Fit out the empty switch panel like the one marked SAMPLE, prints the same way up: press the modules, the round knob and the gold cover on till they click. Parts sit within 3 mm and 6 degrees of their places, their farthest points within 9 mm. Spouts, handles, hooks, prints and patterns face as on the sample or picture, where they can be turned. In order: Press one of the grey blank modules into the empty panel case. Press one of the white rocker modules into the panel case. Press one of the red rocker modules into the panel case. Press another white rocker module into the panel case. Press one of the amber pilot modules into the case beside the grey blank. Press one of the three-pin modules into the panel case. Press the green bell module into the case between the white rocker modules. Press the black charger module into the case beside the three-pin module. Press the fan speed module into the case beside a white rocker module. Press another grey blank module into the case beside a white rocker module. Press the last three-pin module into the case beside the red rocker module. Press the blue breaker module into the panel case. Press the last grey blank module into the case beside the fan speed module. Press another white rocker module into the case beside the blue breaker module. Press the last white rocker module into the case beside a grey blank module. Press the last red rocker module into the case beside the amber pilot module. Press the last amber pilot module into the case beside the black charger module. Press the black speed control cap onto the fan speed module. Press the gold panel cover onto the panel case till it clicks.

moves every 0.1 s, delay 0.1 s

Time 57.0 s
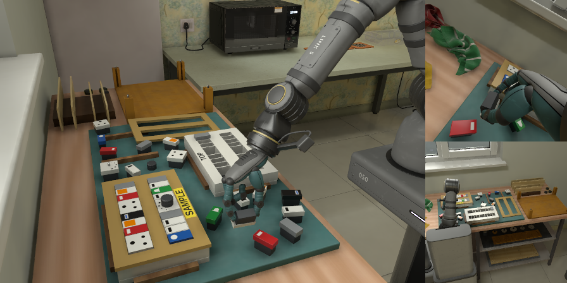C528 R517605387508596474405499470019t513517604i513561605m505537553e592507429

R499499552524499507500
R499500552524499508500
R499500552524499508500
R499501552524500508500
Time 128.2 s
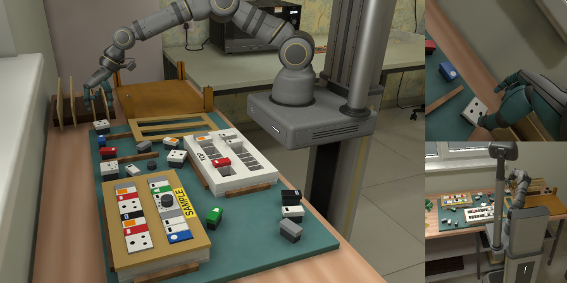C528 R416603509501600500413500450035t513507604i513571606m505536562e511534539

hold
hold
R498501504
R497504506500501501500
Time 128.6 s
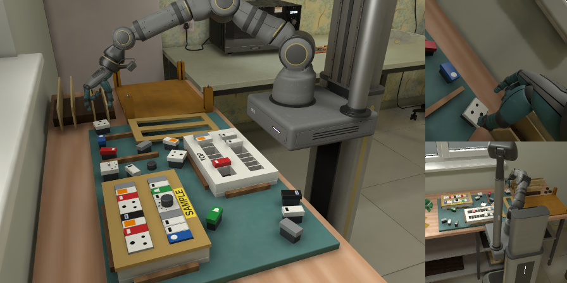C528 R416603508501600500413500450035t513507604i513571606m505536562e511534539

R497508507
R498513504
R499519502
R500525500
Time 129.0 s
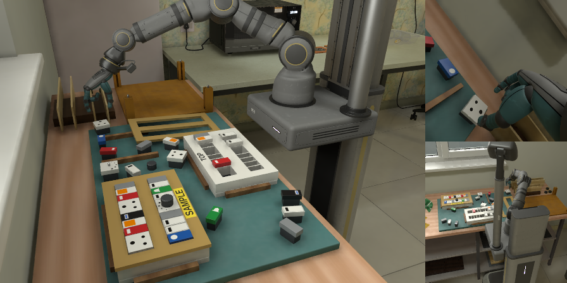C528 R415605510500600500413500451035t513507604i513571606m505536562e510536540

R500528500
R500527500
R500522500
R500517500
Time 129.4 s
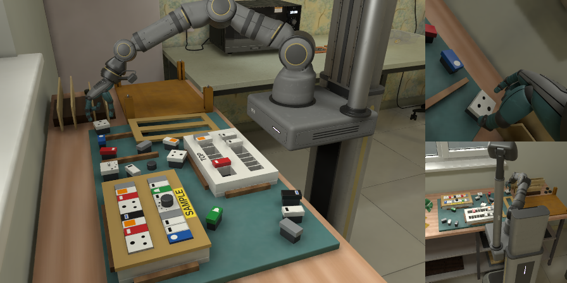C528 R415615510500600500413500451035t513507604i513571606m505536562e508539540

hold
hold
hold
hold
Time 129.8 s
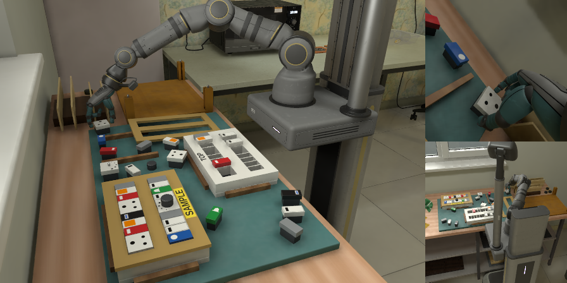C528 R415617510500600500413500451035t513507604i513571606m505536562e508541540

Rt500503500i500498500
R500500500t500505500i500496500
Ri500496500
Rt500505500i500496500
Rt500504500i500495500
Rt500504500i500495500
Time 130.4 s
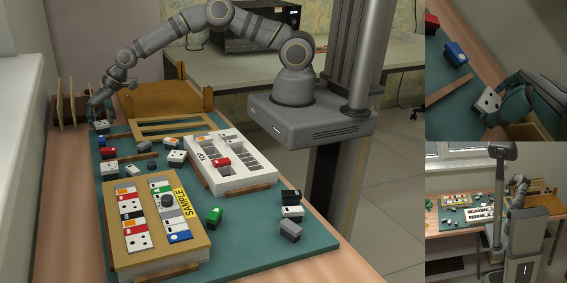C528 R415617510500600500413500451026t513512604i513566606m505536562e508541540

Rt500501500i500498500
Rt500507499i500493499m500500499
Rt501513498i501488498m500500497
Rt501515497i501486497
R500499500t501516497i502484497m500500497
R500495500500499500500m500500497
R500490500500498500500
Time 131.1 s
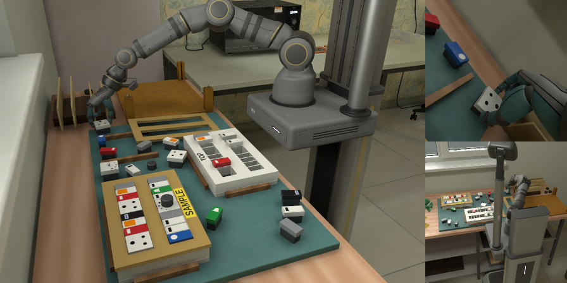C528 R415617510500600500413500451024t513514604i513564605m505537558e508541540

R502481500500494500500m500500497
R504472498500490500500
R512465494500486500500
R520463489500483499500m500500498
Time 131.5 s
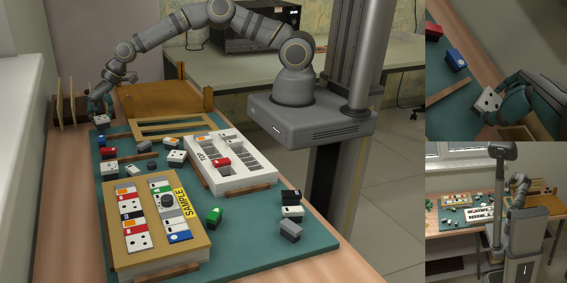C528 R416610509500600500418499443024t513514604i514564605m505537555e509538542

R531469482500481499500
R540478477500479499500
R547488473500478500500m500501499
R551494471500478500500
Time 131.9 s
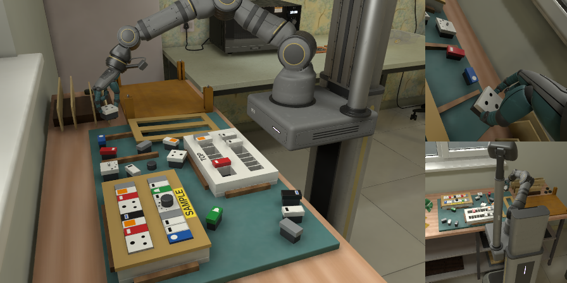C528 R428602503500600500432500427024t513514604i514564605m505537554e515531546

R553498470500477500500
R554499469500477499500
R554500469500477499500
R554500469500477499500
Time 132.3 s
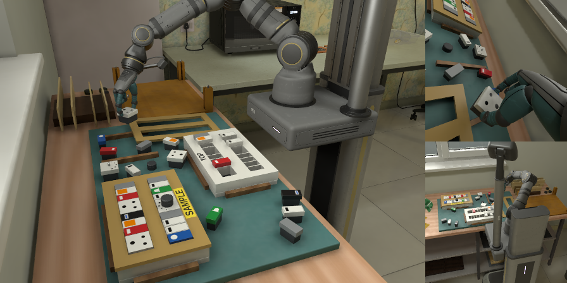C528 R445601493500600500452500412024t513514604i514564605m505538553e520525549

R554500470500477499500
R553500470500477499500
R553499470500477499500
R553499469500477499500
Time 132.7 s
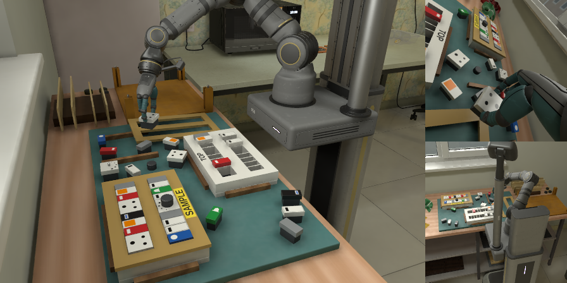C528 R462601484500600501476500403024t513514604i514564605m505538553e524521550

R553500469500477499500
R553500469500477499500
R553500470499477500500
R553499470499477500500
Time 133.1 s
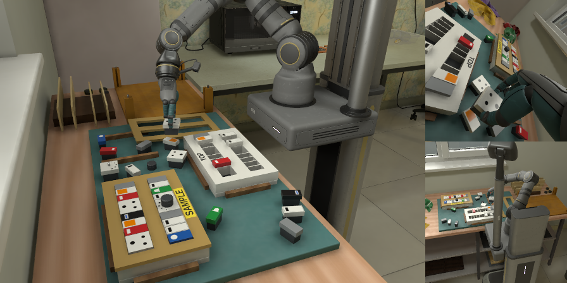C528 R479601474500600501501501400024t513514604i514564605m505538553e526520550

R553500470500477499500e498501497
R551501471500478499500e495502494
R544504475500481499500
R534506480500485500500
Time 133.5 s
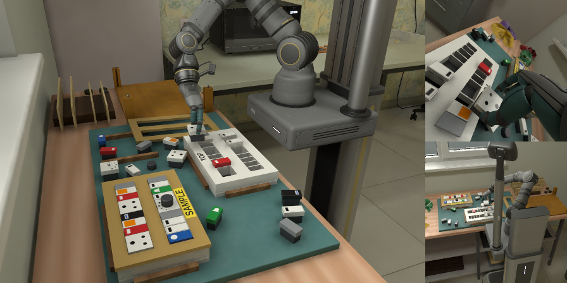C528 R496602465500600501525500403024t513514604i514564605m505538553e525520548

R522507488500489500500
R512506493
hold
hold
